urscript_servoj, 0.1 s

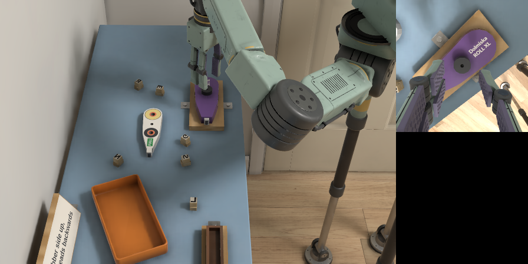R joints -42 105 65 127 63 100 151, 533 -147 94, 0 0 -100, -88 -48 0, 44. Torso joints 558. Camera 858 862 914, -21 -70 -69, -96 28 0
servoj([-0.7270, 1.8256, 1.1403, 2.2089, 1.1032, 1.7466, 2.6286])
rq_move(162)
set_torso([0.558])

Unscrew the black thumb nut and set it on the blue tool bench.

servoj([-0.7238, 1.8163, 1.1572, 2.2166, 1.1201, 1.7373, 2.6250])
